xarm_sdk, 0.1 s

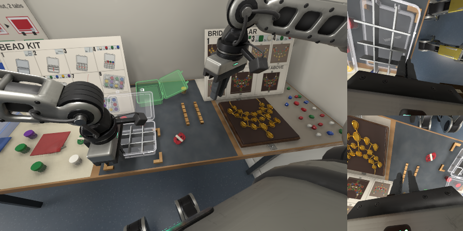R 350 -280 172, 0 0 -100, -20 98 0, 16. L 322 49 67, 0 0 -100, -97 26 0, 2. Base. Head -23 49. Camera 112 -31 429, 61 -26 -75, -39 -92 0
right.set_servo_cartesian([349.9, -279.7, 172.1, -179.9, -0.2, -168.3])
right.set_gripper_position(121)
left.set_servo_cartesian([322.1, 48.9, 66.7, 180.0, 0.1, -105.1])
left.set_gripper_position(14)
base.move(0.0, 0.0, 0.0)
head.move(-23.2, 48.7)

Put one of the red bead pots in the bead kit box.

right.set_servo_cartesian([349.9, -279.5, 172.1, -179.9, -0.2, -168.3])
left.set_servo_cartesian([329.8, 77.2, 74.7, 180.0, 0.1, -101.6])
left.set_gripper_position(3)
base.move(-0.1, 0.0, 0.0)
